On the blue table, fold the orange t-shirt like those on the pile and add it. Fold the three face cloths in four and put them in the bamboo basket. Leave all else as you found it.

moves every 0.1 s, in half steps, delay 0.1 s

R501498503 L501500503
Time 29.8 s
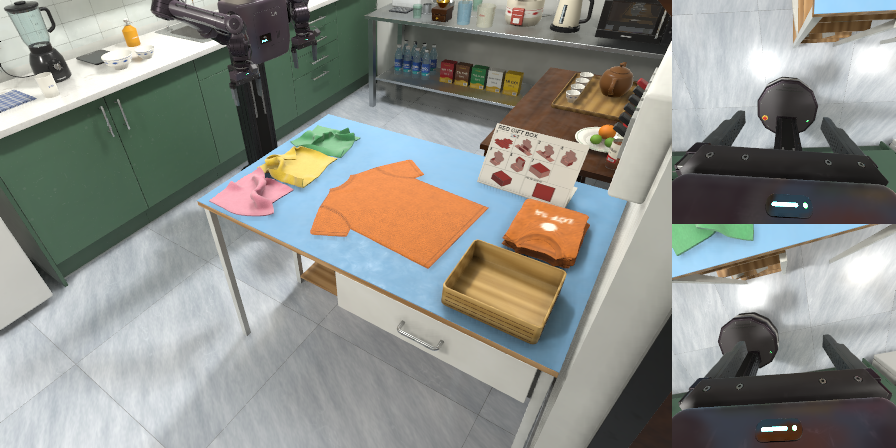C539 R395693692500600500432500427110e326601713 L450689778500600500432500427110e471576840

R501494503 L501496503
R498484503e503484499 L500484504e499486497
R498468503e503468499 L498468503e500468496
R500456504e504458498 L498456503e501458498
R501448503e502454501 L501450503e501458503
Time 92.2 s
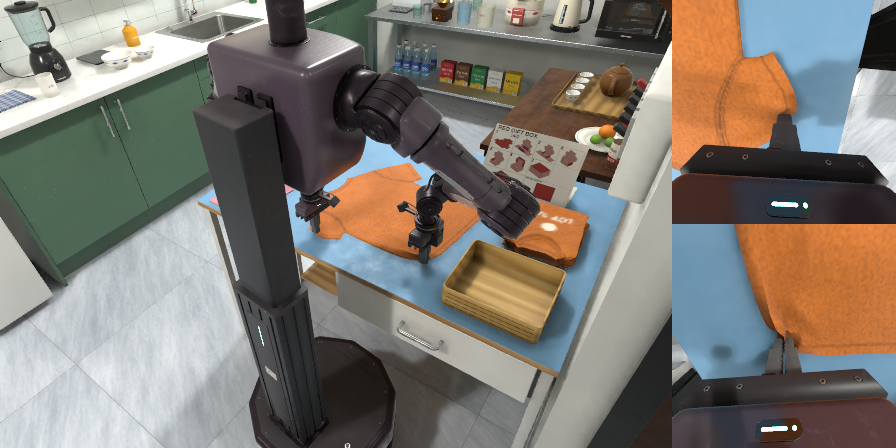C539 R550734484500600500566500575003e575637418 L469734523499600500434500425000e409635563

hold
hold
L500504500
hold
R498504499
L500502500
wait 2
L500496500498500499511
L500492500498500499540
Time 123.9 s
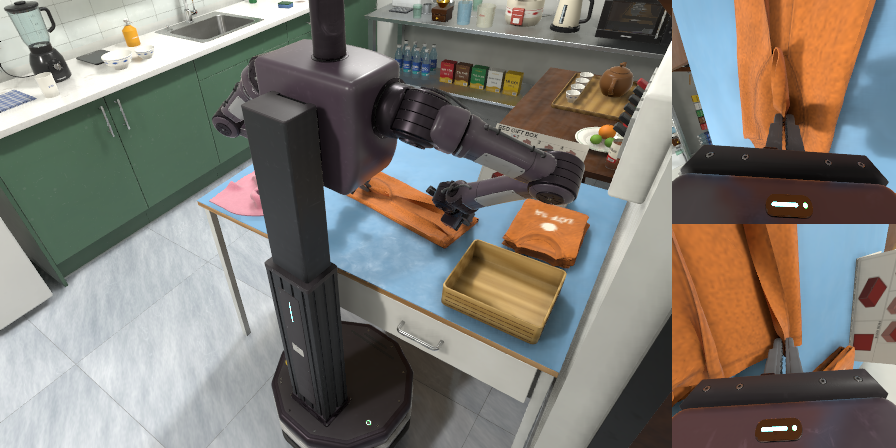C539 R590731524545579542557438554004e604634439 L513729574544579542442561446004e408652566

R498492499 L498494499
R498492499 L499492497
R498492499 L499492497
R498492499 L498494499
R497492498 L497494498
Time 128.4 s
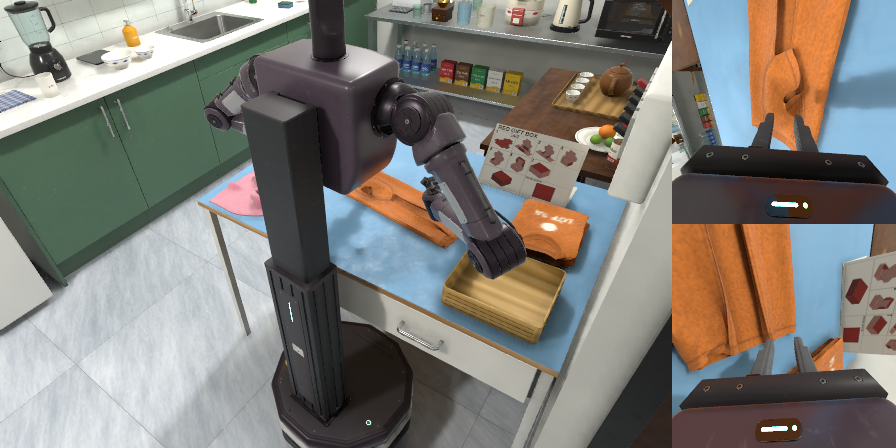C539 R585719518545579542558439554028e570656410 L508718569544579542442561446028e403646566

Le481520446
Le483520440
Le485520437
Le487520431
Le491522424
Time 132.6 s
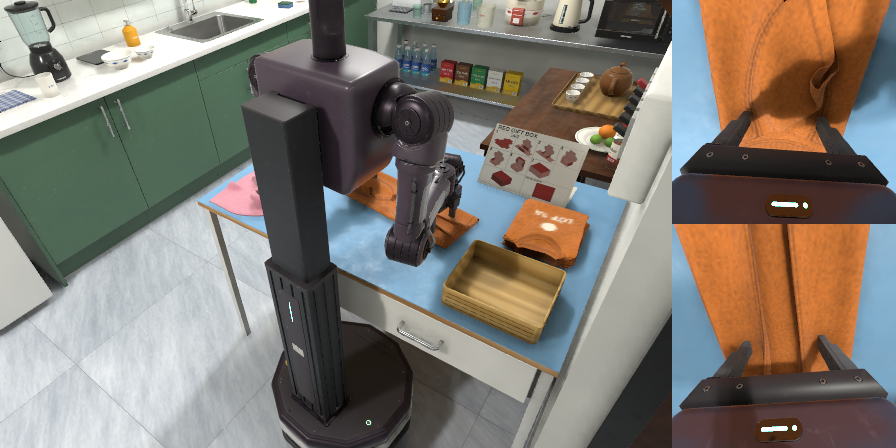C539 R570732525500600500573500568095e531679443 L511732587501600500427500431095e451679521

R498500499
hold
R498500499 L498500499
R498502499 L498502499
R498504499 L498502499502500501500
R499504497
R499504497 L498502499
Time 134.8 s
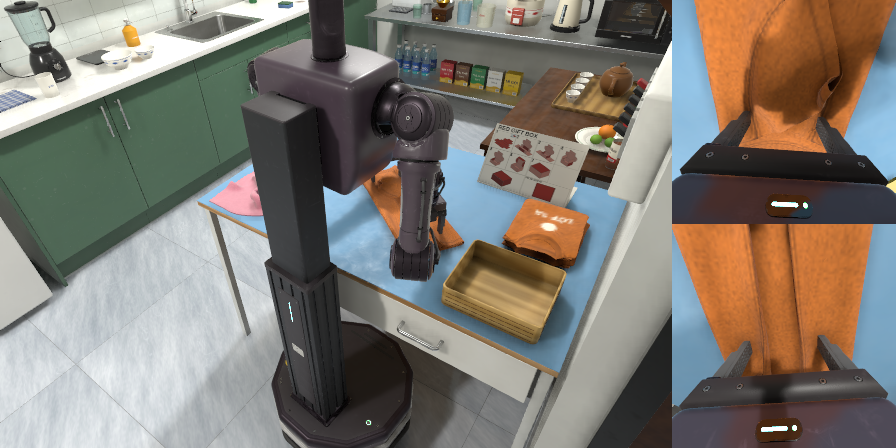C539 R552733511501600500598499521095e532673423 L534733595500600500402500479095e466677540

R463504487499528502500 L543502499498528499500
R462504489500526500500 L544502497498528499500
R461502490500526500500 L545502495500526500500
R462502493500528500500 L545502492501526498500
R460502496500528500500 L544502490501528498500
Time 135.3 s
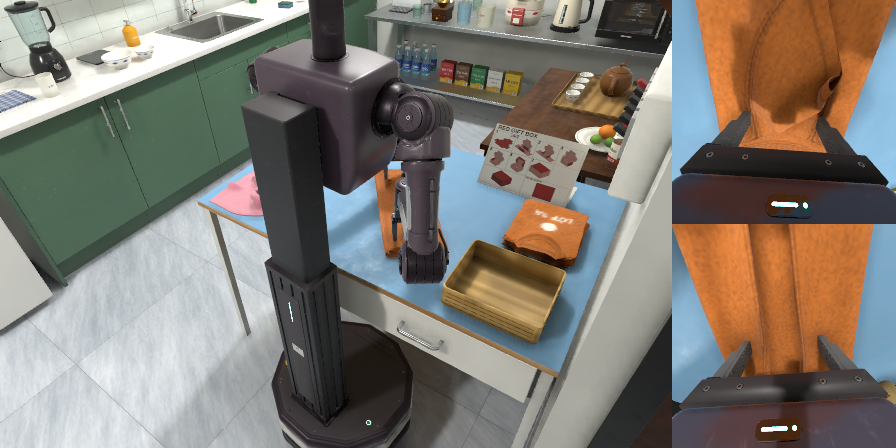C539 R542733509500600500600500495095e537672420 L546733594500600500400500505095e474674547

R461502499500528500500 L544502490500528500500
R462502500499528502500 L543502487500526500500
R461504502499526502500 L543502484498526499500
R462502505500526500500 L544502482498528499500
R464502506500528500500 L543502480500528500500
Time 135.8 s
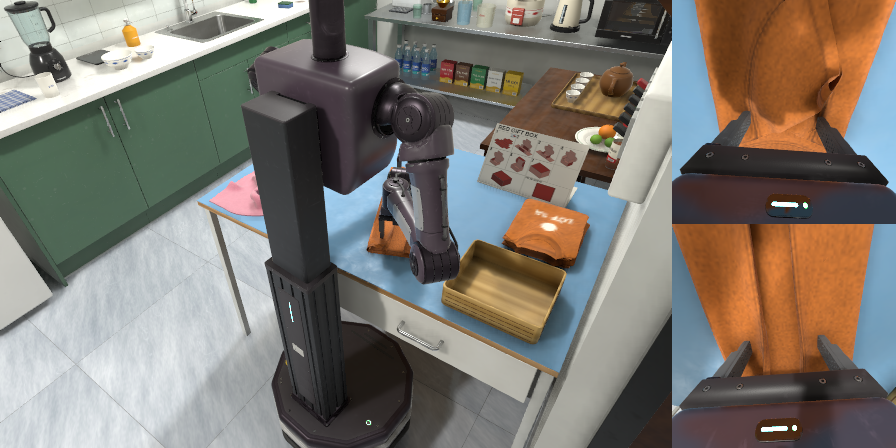C539 R532733510500600500595500470095e544672422 L558733591500600500405500531095e482669552

R464504508500528500500 L542502477500526500500
R466504509500528500500 L541502476500526500500
R467502512499528502500 L539502475499528497500
R467502515499526502500 L538502472498528499500
R469502516500524500500 L534502472500524500500
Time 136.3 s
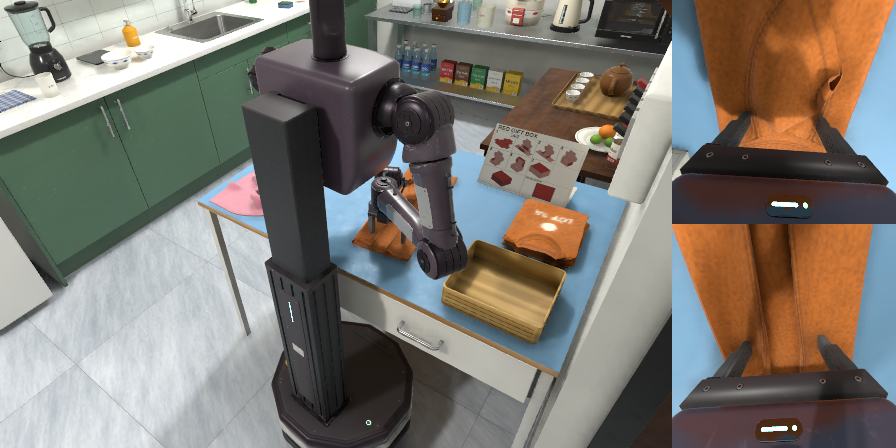C539 R524733513500600500585500447095e548675429 L570733585500600500416500554095e490663556

R473502514500522500500 L530502474500522500500
R479502511500518500500 L523502479500518500500
R486502508500512500500 L515502483500512500500
R490502505500508500500 L507502488
L501502494498502499500
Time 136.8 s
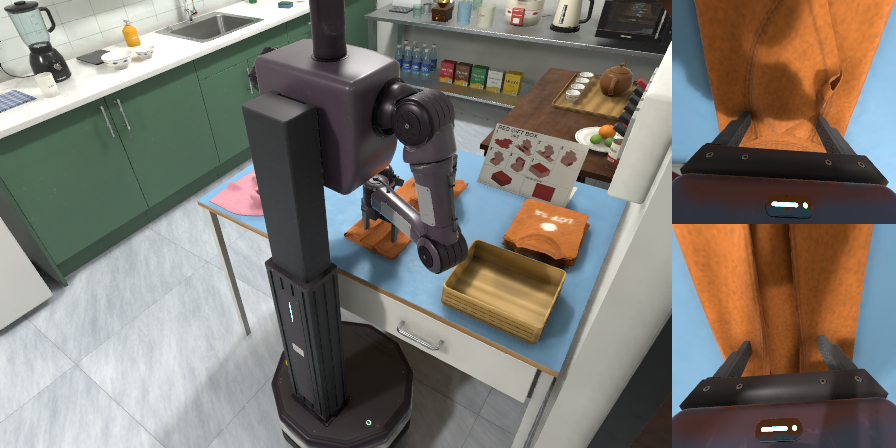C539 R520733516500600500576500435095e549676435 L576733581499600500424499565095e495659556

hold
hold
hold
R498498499 L498498496
R498484499e493484500 L498484496e500482500
R498466499e493466500 L499466497e500464500
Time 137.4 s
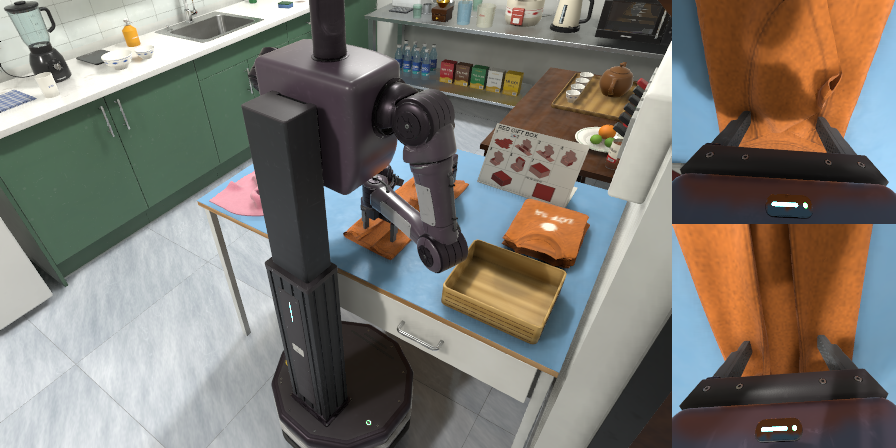C539 R519733516500600500576500435095e549676435 L576733581500600500425500566095e495659556

R497454498e497458501 L499452497501500498500e502454501
R497452498e501460503 L497450498e502458501
R498456499e498460503 L496454500e502458501
R498468499e487460499 L498468499e505454503
R498484499e488476497 L498486499e505470503
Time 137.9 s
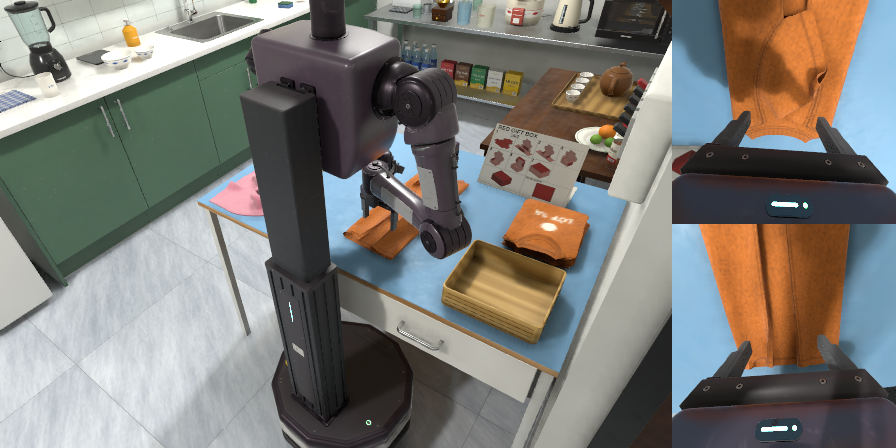C539 R519721516500600500576500435095e550665435 L576721581500600500425500566095e495649556

hold
hold
hold
hold
R500500496500494500500 L488496493500494500500
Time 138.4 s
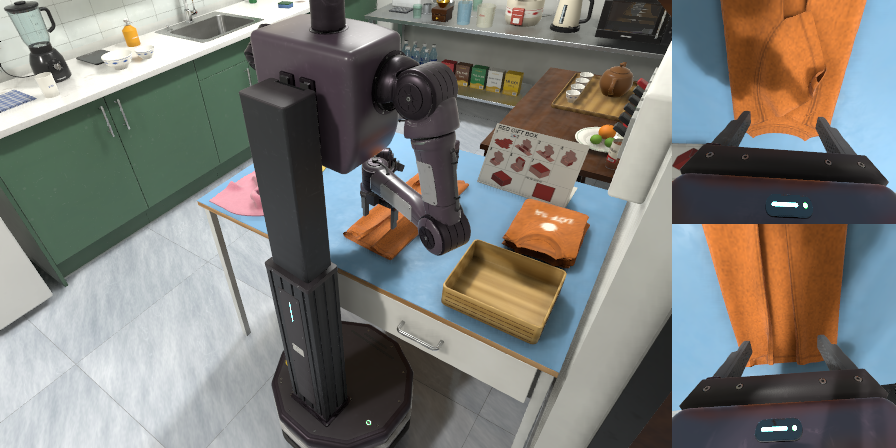C539 R519720516500600500576500435095e549662435 L576720581500600500425500566095e495645556

R504500490500488500495 L477496488500488500496
R507498485500482500500 L466498486500482500500
R510498480500476500492 L459498482500478500492
R511498479500472500500 L453498478500476500500
R511500479500470500495 L449496476500474500497
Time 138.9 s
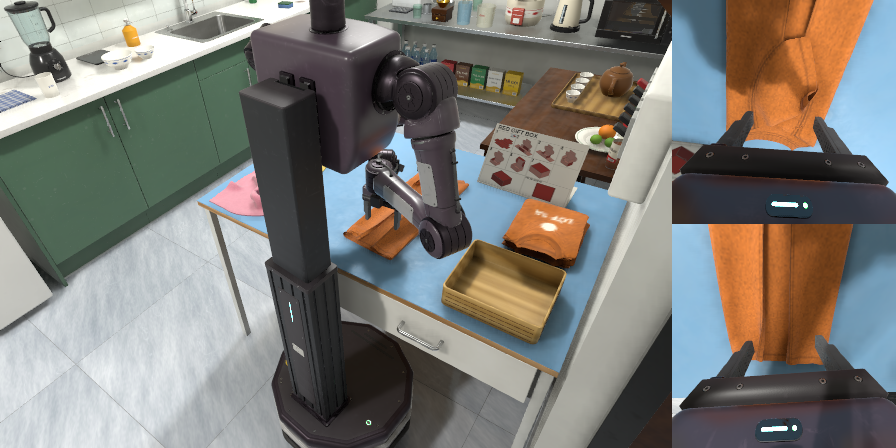C539 R522720513500600500585500448087e549661430 L568720577500600500416500554087e488652552

R510500480500470500500 L448498475500472500500
R510500480500470500496 L448498475500472500496
R510500480500470500500 L449498473499472502500
R510500480501470498497 L450498471499472502496
R509500482501470498500 L451500470500472500500
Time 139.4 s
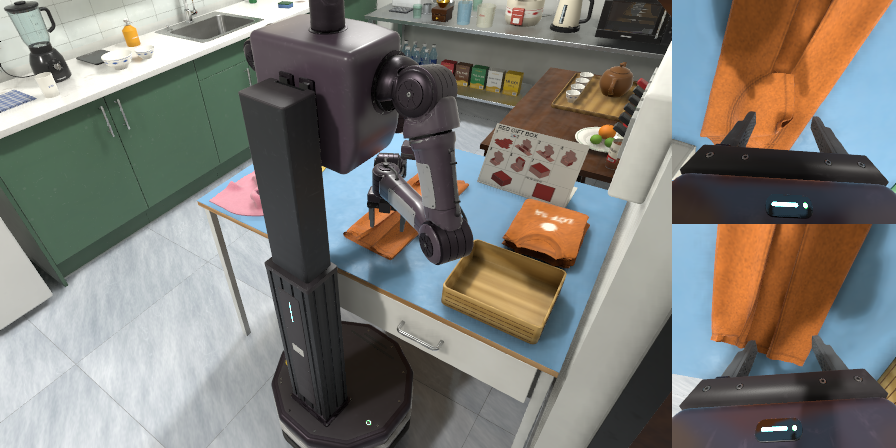C539 R525720507500600500597500477076e548658422 L553719569500600500404500527076e473662538

R508500484500470500496 L451500470500472500497
R505500484500470500500 L451500465499472502500
R505500484500472500497 L454498464500472500496
R504500486500470500500 L455500463500474500500
R503502488500470500496 L453500462500474500497
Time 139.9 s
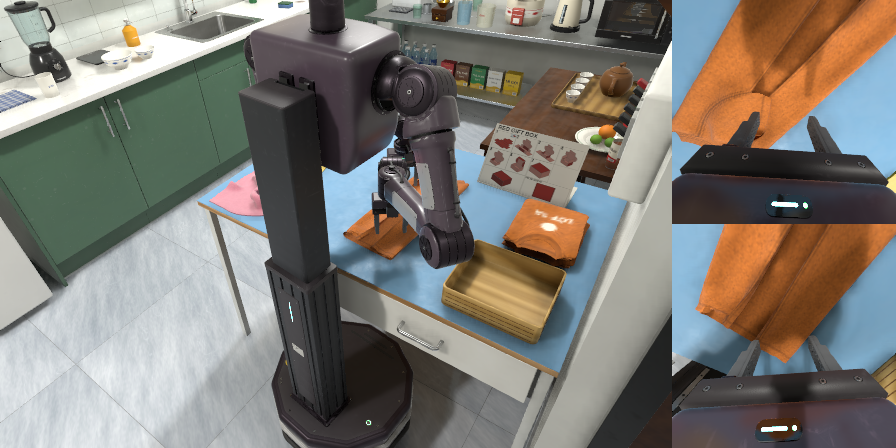C539 R527720503500600500600500506069e546655416 L540719560501600500400501500069e460665527

R502502489500470500500 L454500460499472502500
R499500490500470500497 L457500459499472502497
R498500492501472498500 L456500457500472500500
R496502491500474500500 L455500451500470500497
R496502491500474500500 L453500450500470500500
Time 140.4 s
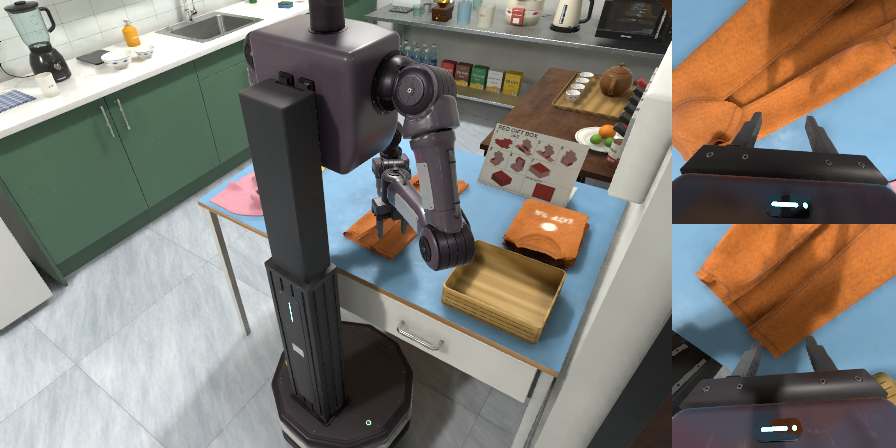C539 R528721500500600500595500531062e546654413 L529719550500600500403500476060e448665521

R496500491500474500495 L452502449500470500497
R498500492500474500500 L450504448500470500500
R495502492500474500497 L450504448500470500497
R495504492500472500500 L450504448499470502500
R497504493500472500497 L452506449499470502497
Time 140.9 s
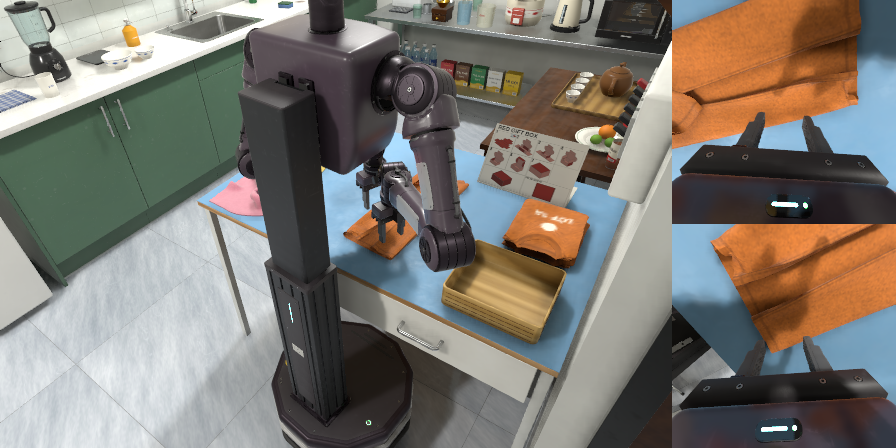C539 R527722498500600500583500556054e546652411 L515720534500600500416500446054e427661521

R497504493500474500500 L455506451500470500500
R497506493501474498497 L458508453500470500497
R498508496501474498500 L461510457498470499500
R499510497500476500500 L467512463498474499500
R498518499500486500500 L473522472500484500500
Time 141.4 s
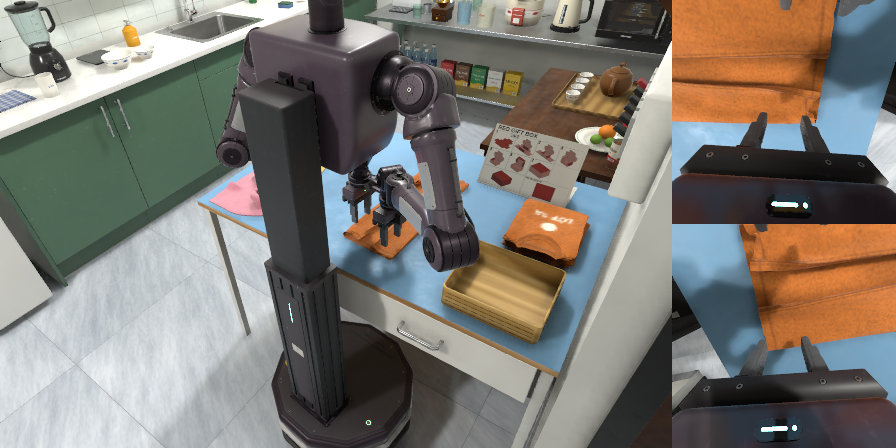C539 R527723497500600500568500573048e547651411 L505722523500600500432500427048e417657528

R498528499 L482532480
R500528500 L488532485
R499522497 L492524490
R498512499 L496512495
hold
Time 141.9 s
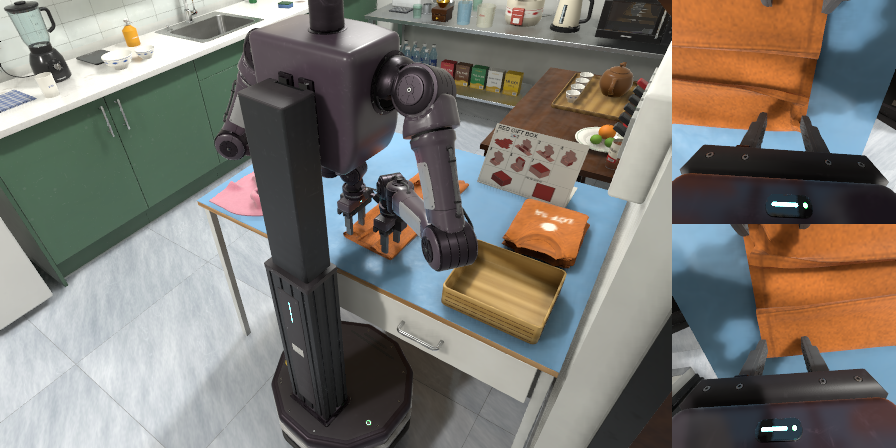C539 R527730497500600500565500576048e547652412 L501729519500600500436500423048e415656537

hold
L498500499
L498500499
hold
R501500498 L498502499
R501504498 L500504500
R500508500 L501508503
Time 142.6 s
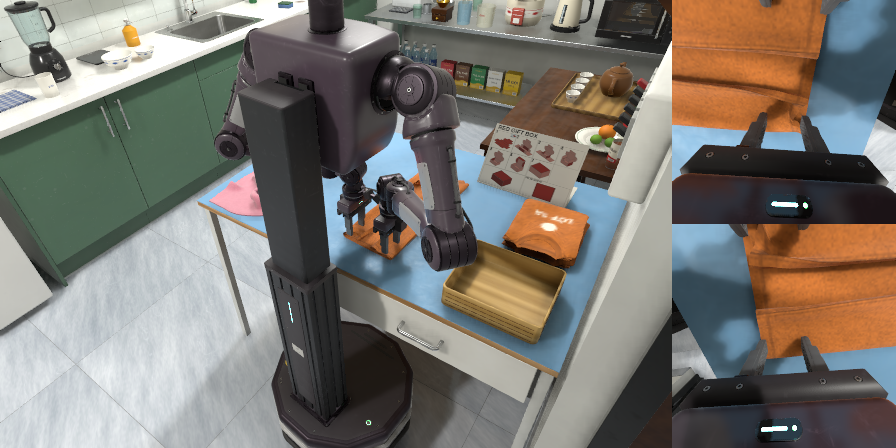C539 R527730497500600500565500576048e546652412 L501730519500600500435500424048e415656537

R502510501 L501510503
R502510501 L500510500
R500508500 L501510498
R498506499 L500508500
hold
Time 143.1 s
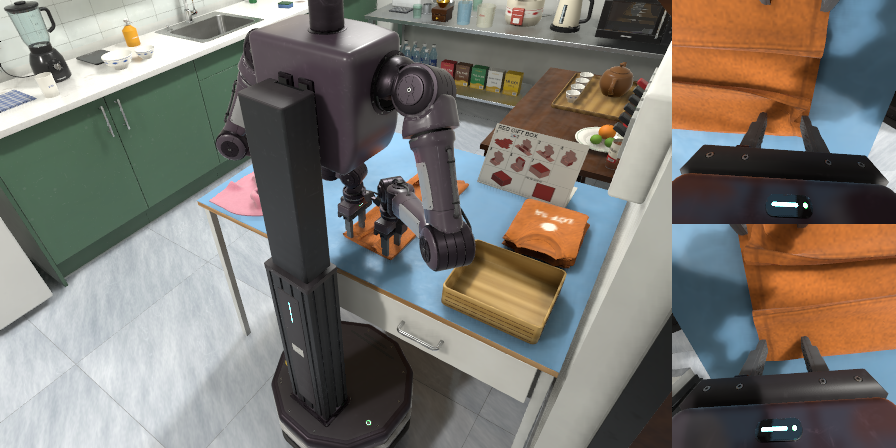C539 R527733497500600500565500576048e546653412 L501733519500600500435500424048e416656537

hold
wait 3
R498502499 L498502499
hold
R500502500 L500502500
R500504500 L500504500
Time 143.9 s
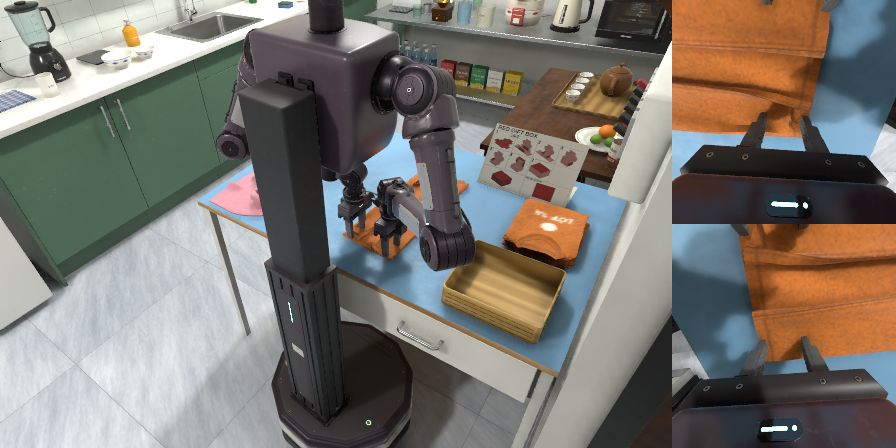C539 R527733497500600500565500576048e546653412 L501733519500600500435500424048e416656537

hold
R500502500500500500492 L500502500500500500493
R502504501 L501502503
R502504501500500500490 L502504504500500500490
R503504502
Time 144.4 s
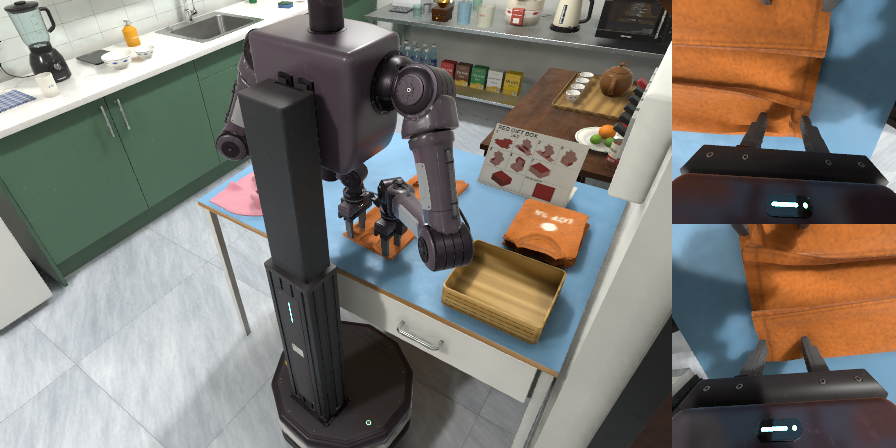C539 R527733497500600500565500576044e545653412 L502733520500600500436500424038e416656537

R504504505500500500490 L501502503500500500490
R503504502500500500490 L502502504
R503504502500500500490 L503504502500500500497
R503504502 L502504504
R503504502501500498495 L502504504500500500494
